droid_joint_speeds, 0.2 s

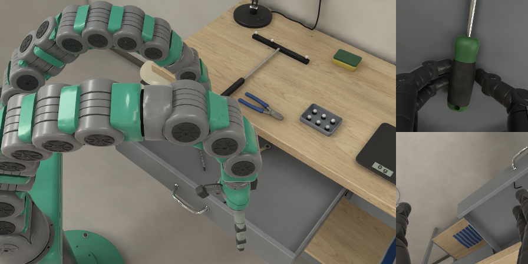R joints 1 8 11 16 -19 30 -102, 586 -366 365, 0 0 -100, -4 100 0, 126, tips 0 -75 146, 12 74 147, -12 74 147. L joints 0 16 -10 23 10 13 9, 623 171 19, -1 12 -99, -100 -3 0, 26, tips 0 23 145, 12 -19 147, -12 -22 146. Camera 395 -847 1236, 14 64 -75, 98 -20 2

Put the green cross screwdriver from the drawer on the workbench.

[0.00, 0.00, 0.00, 0.00, 0.00, 0.00, 0.00, 0.00, 0.000, 0.000, 0.000, 0.000, 0.000, 0.000, 0.000, 0.000, 0.000, 0.00, 0.00, 0.00, 0.00, 0.00, 0.00, 0.00, 0.92, 0.000, -0.019, -0.016, 0.000, 0.019, -0.010, 0.000, 0.021, -0.011]
